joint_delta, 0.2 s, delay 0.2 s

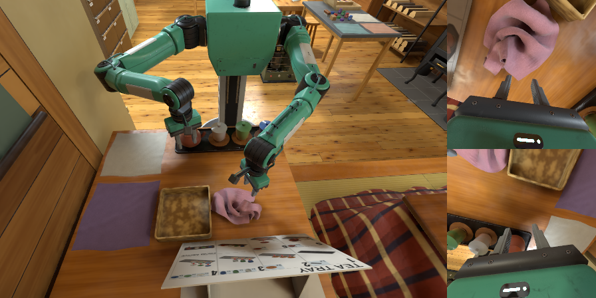R joints 79 47 -71 100 -95 102 -153, 598 -258 175, 0 1 -100, 42 -91 -1, 46. L joints 81 -1 -85 45 81 -87 -23, 739 -33 65, -1 0 -100, -93 -36 1, 43. Torso joints 529. Base. Camera 1104 -180 725, -64 7 -76, 9 100 2

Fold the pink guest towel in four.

L479491496477484522498497
